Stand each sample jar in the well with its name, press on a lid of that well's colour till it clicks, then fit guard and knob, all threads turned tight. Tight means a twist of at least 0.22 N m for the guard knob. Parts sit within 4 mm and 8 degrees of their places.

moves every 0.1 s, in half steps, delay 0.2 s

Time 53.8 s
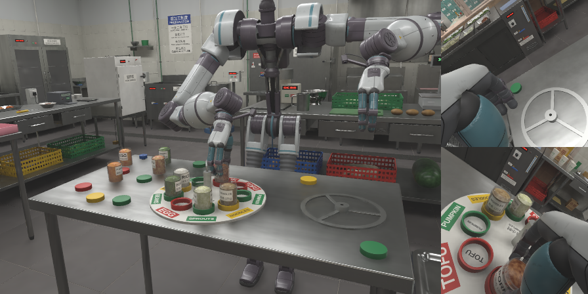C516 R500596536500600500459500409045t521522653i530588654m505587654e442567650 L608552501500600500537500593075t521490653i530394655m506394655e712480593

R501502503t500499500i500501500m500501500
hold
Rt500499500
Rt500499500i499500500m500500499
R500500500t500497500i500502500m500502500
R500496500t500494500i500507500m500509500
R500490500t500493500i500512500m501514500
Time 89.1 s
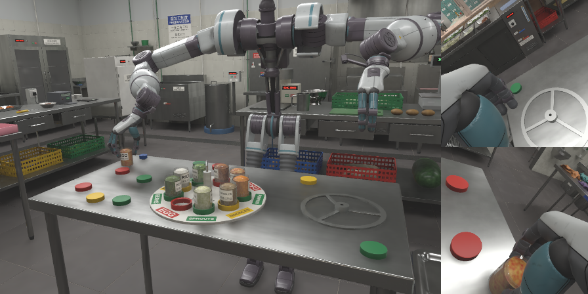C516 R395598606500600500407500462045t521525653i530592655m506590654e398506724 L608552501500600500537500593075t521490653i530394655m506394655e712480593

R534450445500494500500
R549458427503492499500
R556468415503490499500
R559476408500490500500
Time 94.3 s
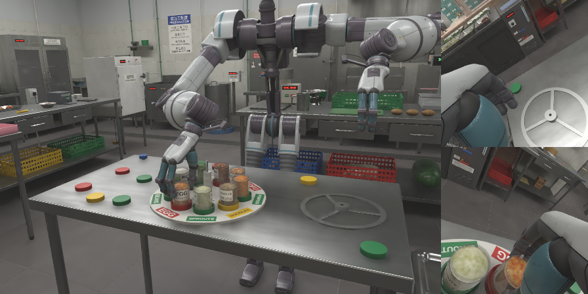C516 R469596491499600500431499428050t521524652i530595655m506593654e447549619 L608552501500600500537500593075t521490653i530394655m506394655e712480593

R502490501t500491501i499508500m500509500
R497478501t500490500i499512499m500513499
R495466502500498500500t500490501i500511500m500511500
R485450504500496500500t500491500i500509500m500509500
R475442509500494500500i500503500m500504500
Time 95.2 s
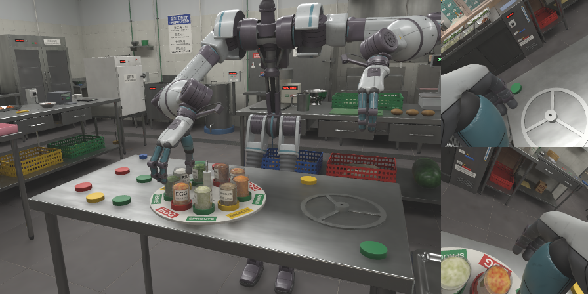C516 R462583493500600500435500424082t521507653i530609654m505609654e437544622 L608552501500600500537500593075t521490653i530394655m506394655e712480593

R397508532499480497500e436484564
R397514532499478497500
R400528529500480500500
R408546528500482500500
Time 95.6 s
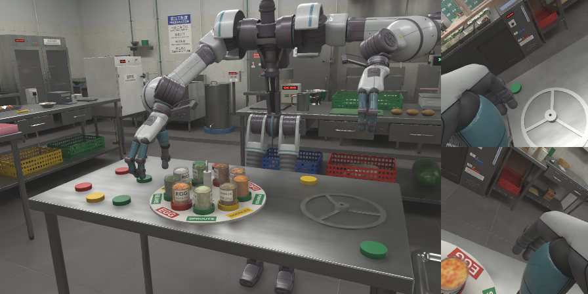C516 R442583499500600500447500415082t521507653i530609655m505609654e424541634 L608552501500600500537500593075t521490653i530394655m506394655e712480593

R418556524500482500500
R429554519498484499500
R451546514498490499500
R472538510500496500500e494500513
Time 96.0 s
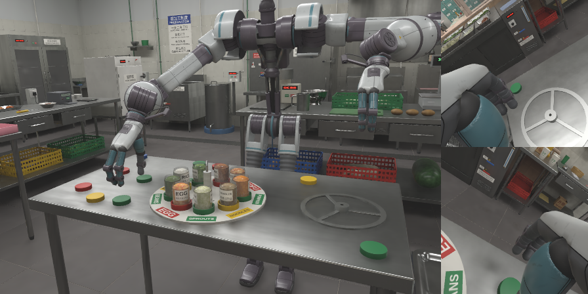C516 R423592504500600500460500409082t521507653i530609655m505609654e419540643 L608552501500600500537500593075t521490653i530394655m506394655e712480593

R489522504500498500500
hold
hold
hold
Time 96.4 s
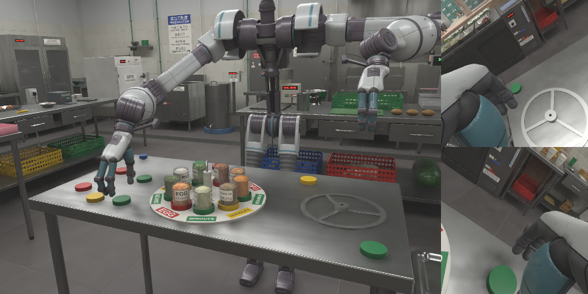C516 R418598506500600500463500407082t521507653i530609655m505609654e418540645 L608552501500600500537500593075t521490653i530394655m506394655e712480593

R503510499t500502500i500499500m500498500
R503522497t500506500i500495500m500495500
R503532499
R501534498t500505500i500495500m500495500
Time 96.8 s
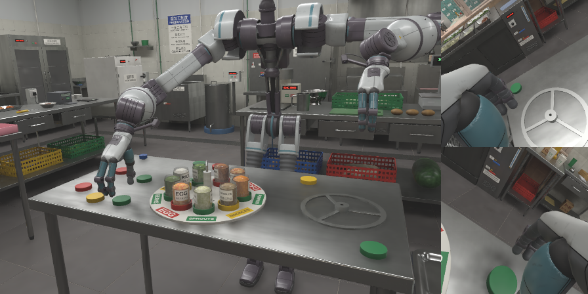C516 R418600506500600500463500407081t521508653i530609655m505609654e419541645 L608552501500600500537500593075t521490653i530394655m506394655e712480593

R501532498t500503500i500498500m500499500
R502530501t501512500i500492500m500496500
R502522501t500501500i500499500m500500501
R502516501t500498500m500499500
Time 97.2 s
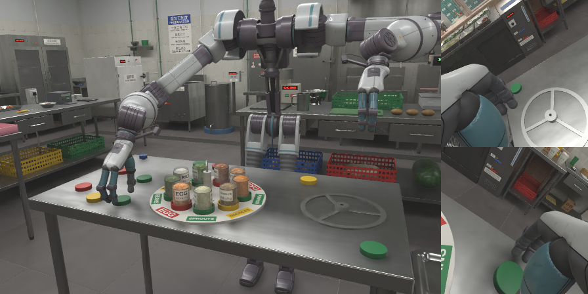C516 R419606505500600500463500407070t521514653i530603655m506604654e421543645 L608552501500600500537500593075t521490653i530394655m506394655e712480593

R500508500
Rt500495500
Rt500495500
Ri501501500
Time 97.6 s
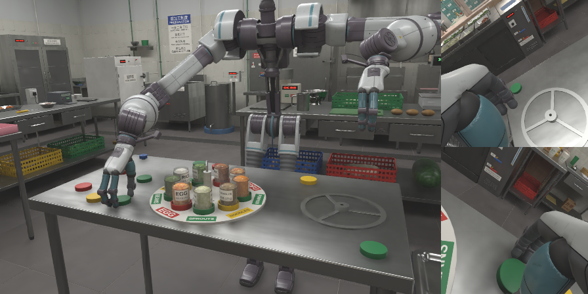C516 R419608505500600500463500407066t521516653i529602655m506602654e421544644 L608552501500600500537500593075t521490653i530394655m506394655e712480593

Rt500501500i501499500m500499500
Rt500505500i500495500m500495500
hold
R500506500m500495500
Rt500505500i500495500m500495500
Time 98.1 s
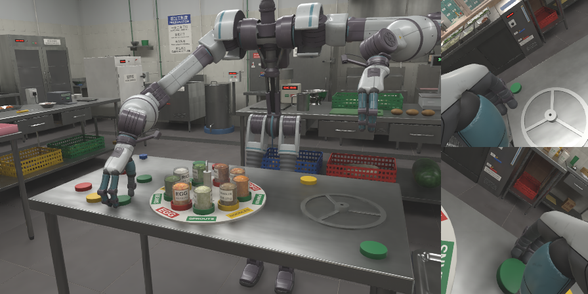C516 R419608505500600500463500407063t521516653i530600655m506599654e421544644 L608552501500600500537500593075t521490653i530394655m506394655e712480593

Ri500495500
Rt500504500i500495500m500496500
Rt500504500i500495500m500496500
Rt500504500i500495500m500496500
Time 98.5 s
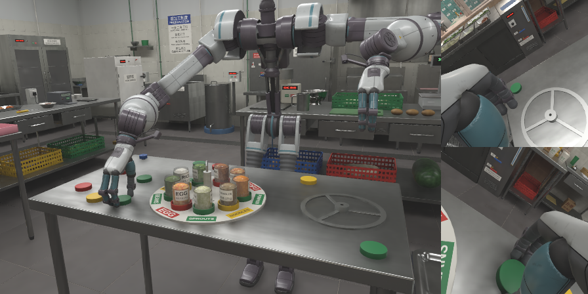C516 R419608505500600500463500407056t521519653i530596655m506594654e421544644 L608552501500600500537500593075t521490653i530394655m506394655e712480593

Rt500500501i500495500m500499500
Ri500495500m500501500
Rt500501500i500499500m501500500
Rt501514498i500492498m500495499
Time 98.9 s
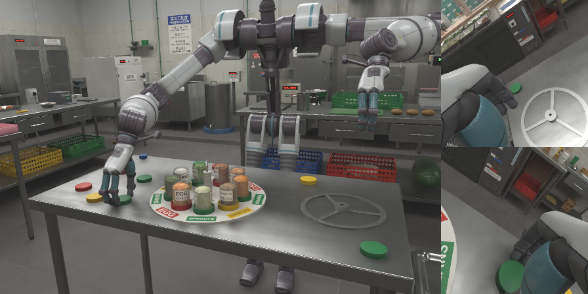C516 R419608505500600500463500407053t521519654i530592655m506592654e421544644 L608552501500600500537500593075t521490653i530394655m506394655e712480593

Rt502527495i500484497m500491498
R499504502t503537491i500477495m500488497
R500498500i500478495
R503484499t503537491i499476494m501487497
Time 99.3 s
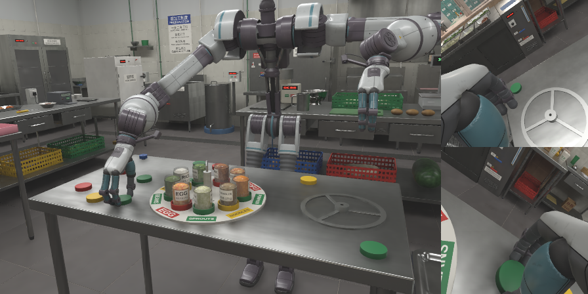C516 R419608505500600500463500407049t521521653i530591655m505591654e421544644 L608552501500600500537500593075t521490653i530394655m506394655e712480593

R511468496500498500500
R528448490500496500500
R548440486500494500500e496482483
R563432479500492500500e499480476
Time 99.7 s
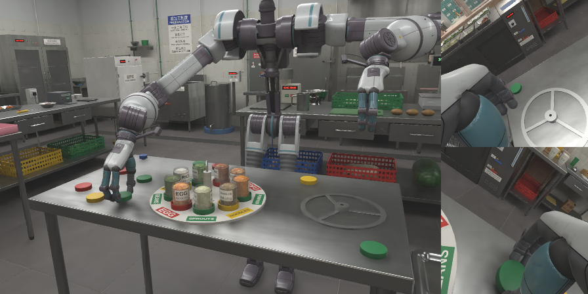C516 R421602505500600500464500407049t521521653i530591655m506590655e420543644 L608552501500600500537500593075t521490653i530394655m506394655e712480593

R572430474500490500500e505482467
R582436472502488501500e512488462
R584440471502488501500e516488457
R591456469501488498500e521494455
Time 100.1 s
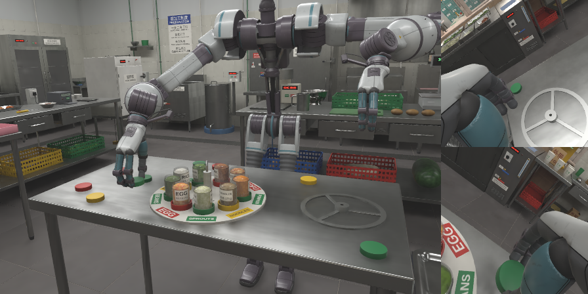C516 R436588500500600500471499404049t521521653i530591655m506590655e421539638 L608552501500600500537500593075t521490653i530394655m506394655e712480593

R597472467501488498500e531498452
R601492467500486500500e538506451
R603492463500486500500e541504450
R604500466500486500500e545504450
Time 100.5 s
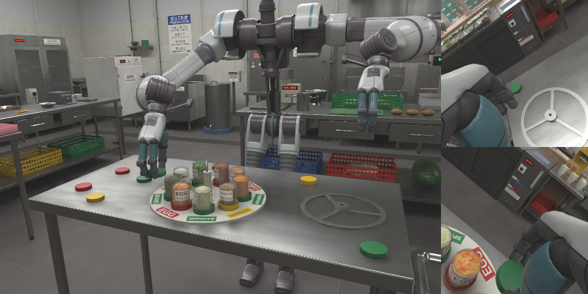C516 R456581493500600500480500402049t521521653i530591655m506590655e427539628 L608552501500600500537500593075t521490653i530394655m506394655e712480593

R602500465500486500500e547504451
R597500467500488500500e546504452
R587506470501488498500e544504458
R564516477498490499500
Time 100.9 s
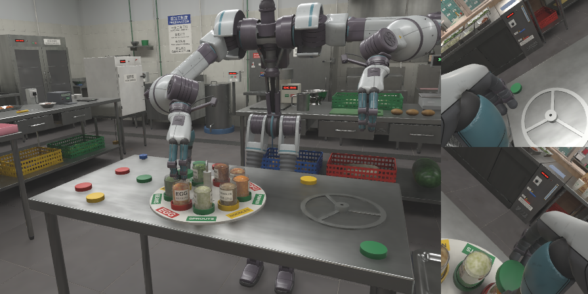C516 R478581486500600500489500401049t521521653i530591655m506590655e437539618 L608552501500600500537500593075t521490653i530394655m506394655e712480593

R539520486
R516518498
R504506500
hold
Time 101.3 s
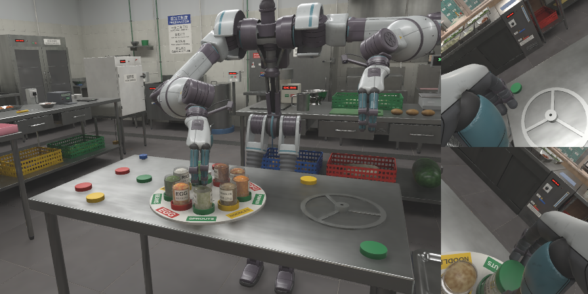C516 R487584483500600500494500400049t521521653i530591655m506590655e443541614 L608552501500600500537500593075t521490653i530394655m506394655e712480593

hold
hold
hold
R498504499
R498508499
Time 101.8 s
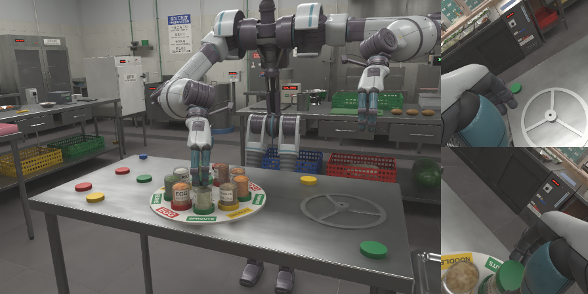C516 R487584482500600500493500400049t521521653i530591655m506590655e443541614 L608552501500600500537500593075t521490653i530394655m506394655e712480593

R498514499
R498516499
R500518500
R500516500
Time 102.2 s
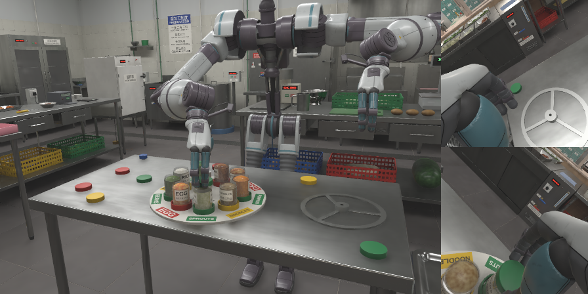C516 R487586482500600500493500400049t521521653i530591655m506590655e443542614 L608552501500600500537500593075t521490653i530394655m506394655e712480593

R500514500
R500512500
hold
hold
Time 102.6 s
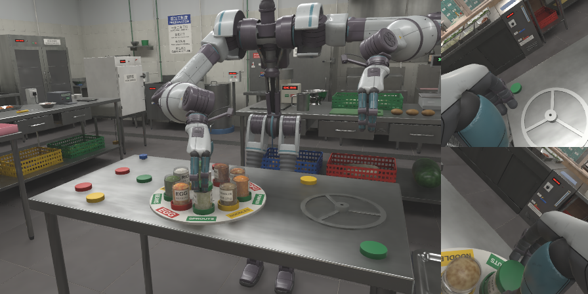C516 R487589482500600499493499400049t521521653i530590655m506590655e444543615 L608552501500600500537500593075t521490653i530394655m506394655e712480593

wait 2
R500512500
R500518500
R499524502
R499528502
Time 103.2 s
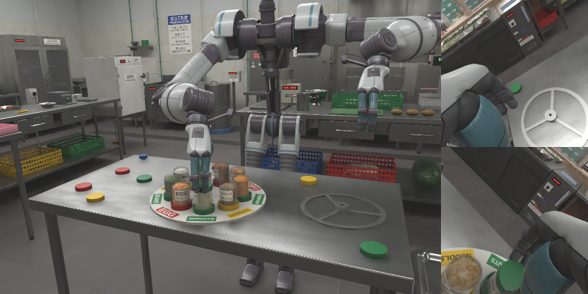C516 R487589482500600499493499400049t521521653i530590655m506590655e444543615 L608552502500600500537500593075t521490653i530394655m506394655e712480593

R500530500
R500532500
hold
R499526502
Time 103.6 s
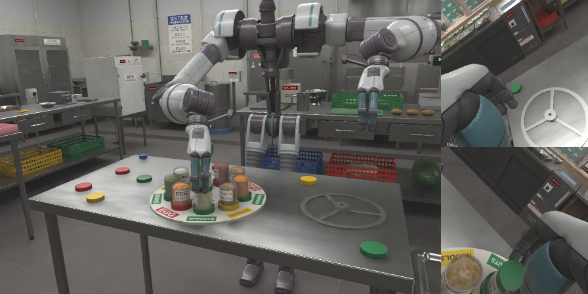C516 R487590482500600499493499400049t520521653i529590654m506590654e444543615 L608552502500600500537500593075t521490653i530394655m506394655e712480593

R499518502
R500508500
R500498500
R500492500
R500488500
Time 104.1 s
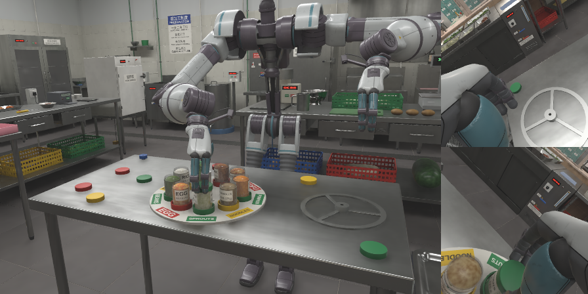C516 R487589482500600499493499400049t520521653i529590654m506590654e444543615 L608552501500600500537500593075t521490653i530394655m506394655e712480593

R500488500
R499492502
hold
hold
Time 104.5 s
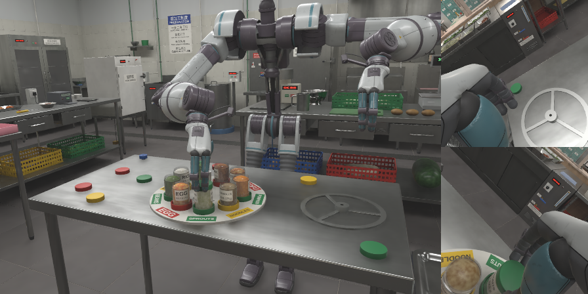C516 R487588482500600499493499400049t521521653i530590655m506590655e444543614 L608551501500600500537500593075t521490653i530394655m506394655e712480593

hold
R502508501t502519497i500488498m500493498
R502514501t500501500i500499500m500499500
R502514501t500499500i500501500m500501500
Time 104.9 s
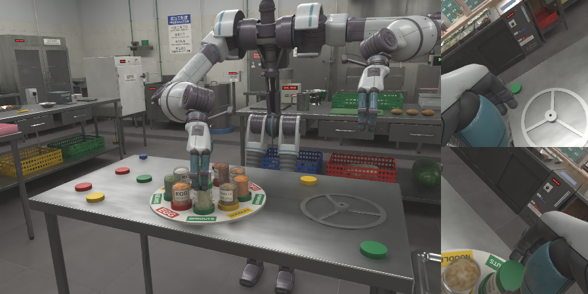C516 R487587482500600499493499400049t521521653i530590655m506590655e444543615 L608552501500600500537500593075t521490653i530394655m506394655e712480593

R500508500
Rt500500499i500501500m500501500
R499500502i500501500m500501500
R499496502t500496500i500505500m500506500
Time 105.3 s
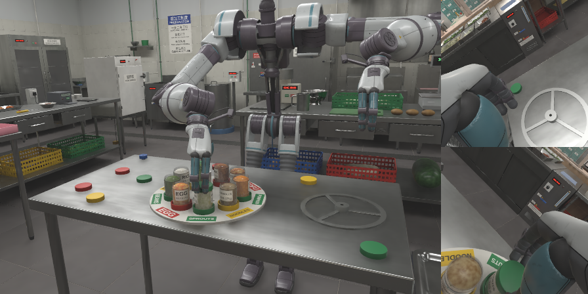C516 R487589482500600499493499400054t521518653i530592655m506592655e444543615 L608552501500600500537500593075t521490653i530394655m506394655e712480593

R500490500t500494500i500509499m500510499e493488497
R499478502t500492500i500511499m500511499e491484496
R501462507502498501500t501492500i500511500m500510500e487484499
R504442521502496501500t501493500i500508500m500508500
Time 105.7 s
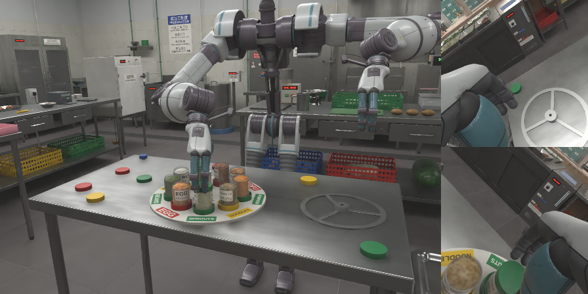C516 R487587482500600499493499400068t521513653i530601654m505601654e443541614 L608552501500600500537500593075t521490653i530394655m506394655e712480593

R504428536500496500500
R503432554501494498500t500498500i500502500
R503454573503490499500
R506478592503488499500
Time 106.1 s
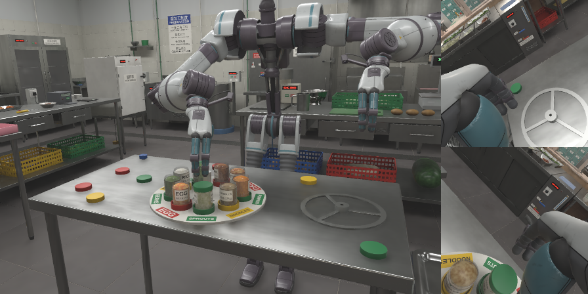C516 R488573489500600499497499400082t521507653i530609654m505609654e437539617 L608552501500600500537500593075t521490653i530394655m506394655e712480593

R511492607501486498500e445508572
R510500615502484501500
R509502617502484501500
R511504618503484499500
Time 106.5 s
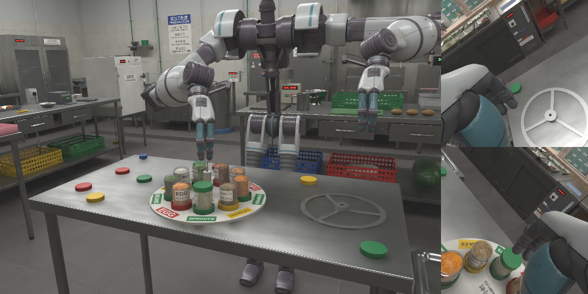C516 R489570510499600499506499400083t521507653i530609654m505609654e426540631 L608552501500600500537500593075t521490653i530394655m506394655e712480593

R511506618503484499500
R510516615503484499500
R508528612503486499500e460498587
R509536611503486499500e462494588
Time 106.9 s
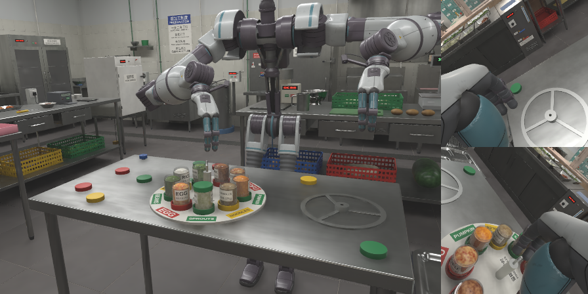C516 R491571535499600499518499402083t521507653i530609654m505609654e417542649 L608552501500600500537500593075t521490653i530394655m506394655e712480593

R509540611503486499500
R509544611503486499500
R510548609503486499500
R510550604503486499500
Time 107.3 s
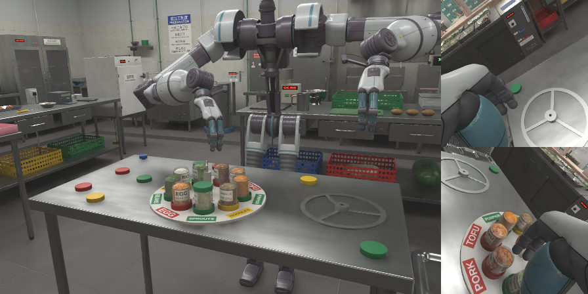C516 R493579558499600499527499404083t521507653i530609654m505609654e410541669 L608552501500600500537500593075t521490653i530394655m506394655e712480593

R509554602503486499500
R507556595503486499500
R508556584503488499500
R505550559500492500500
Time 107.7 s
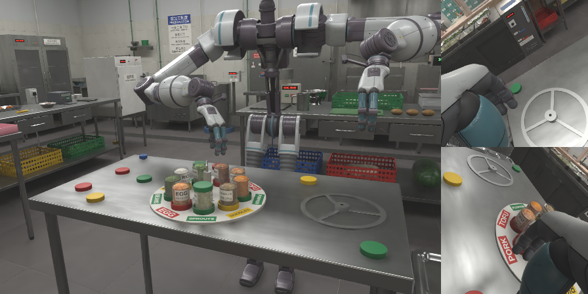C516 R495590579500600500537500407083t521507653i530609654m505609654e406538687 L608552501500600500537500593075t521490653i530394655m506394655e712480593

R505540535500496500500
R501522513
R500508504e496494498
hold
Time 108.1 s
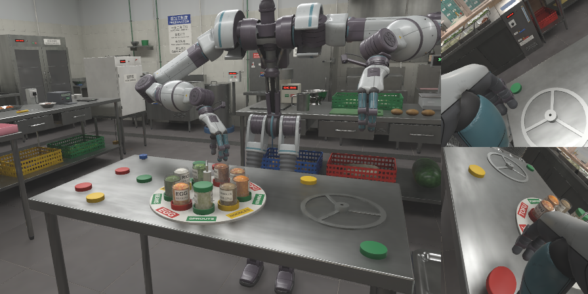C516 R496598588500600500540500409083t521507653i530609654m505609654e406538695 L608552501500600500537500593075t521490653i530394655m506394655e712480593

R500500500
R500502500t500503500i500497500m500498500
R501510498t500506500i500494500m500495500
R502520494t500506500
